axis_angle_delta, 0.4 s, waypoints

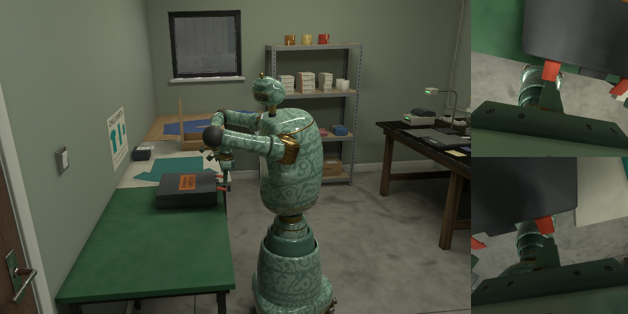R 336 -188 108, -21 -1 -98, -2 -100 1, 0. L 336 -18 105, 6 0 -100, -1 -100 0, 0. Base. Camera 436 1666 803, -9 -94 -32, -99 10 -3

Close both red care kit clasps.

right position: 0.8 0.3 -3.0; rotation: 0.36 -0.93 0.11 0.5
left position: 0.4 0.0 -2.8; rotation: 0.37 -0.66 0.65 0.6
base: 0.0 0.0 0.0
